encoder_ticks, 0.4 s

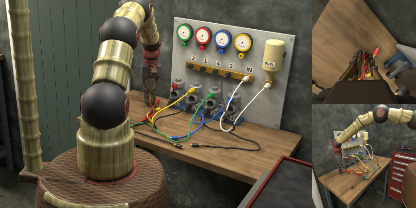R joints -1 47 22 56 0 55 -23, 784 18 21, -1 0 -100, 42 -91 0, 13. Torso joints 241. Base. Camera -915 -298 746, 91 15 -39, 18 -98 3
2033,2583,2295,2688,2045,2676,1785,13,241,0,0,2048

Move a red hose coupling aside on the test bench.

2012,2517,2294,2726,2051,2698,1761,0,241,0,0,2048
